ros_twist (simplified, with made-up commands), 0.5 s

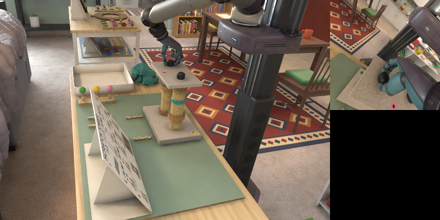R 368 -68 310, 0 -1 -100, -100 -2 0, 30, tips 14 24 124, 25 69 125, 6 69 125, -10 43 56, -22 42 51. Base. Camera 795 1062 773, -30 -81 -51, -95 31 8

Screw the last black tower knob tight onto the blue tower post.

twist: {linear: {x: -0.001, y: 0.001, z: 0.000}, angular: {x: 0.01, y: 0.00, z: 1.30}}
gripper: {position: 0.045}
thumb: {thumb_x: 0.002, thumb_y: -0.012, thumb_z: 0.000}
index: {index_x: -0.002, index_y: 0.012, index_z: 0.000}
middle: {middle_x: 0.000, middle_y: 0.015, middle_z: 0.000}
ring: {ring_x: 0.000, ring_y: -0.005, ring_z: 0.015}
little: {little_x: -0.002, little_y: -0.001, little_z: 0.009}
cmd_vel: {linear: {x: 0.000, y: 0.000}, angular: {z: 0.000}}
